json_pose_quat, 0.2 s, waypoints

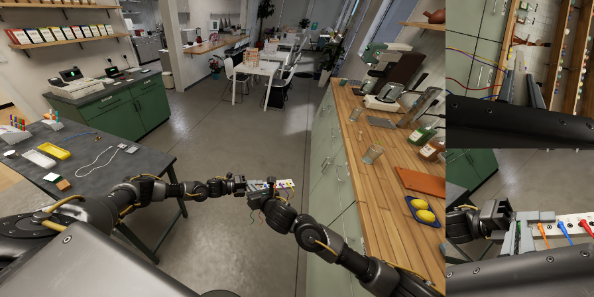R 534 79 163, 67 56 -49, 64 -77 -1, 6. L 589 53 126, 48 -88 0, 0 0 100, 19. Head 24 41. Camera 127 34 726, 69 31 -66, 41 -91 0
{"right": {"position": [0.534, 0.079, 0.163], "rotation": [0.175, -0.813, -0.291, -0.472], "gripper": 0.006}, "left": {"position": [0.589, 0.053, 0.126], "rotation": [0.686, 0.684, 0.174, 0.176], "gripper": 0.019}, "head": [0.420, 0.721]}

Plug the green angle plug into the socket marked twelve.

{"right": {"position": [0.534, 0.079, 0.158], "rotation": [0.171, -0.815, -0.290, -0.471], "gripper": 0.000}, "left": {"position": [0.589, 0.053, 0.128], "rotation": [0.688, 0.682, 0.175, 0.175], "gripper": 0.000}, "head": [0.427, 0.716]}
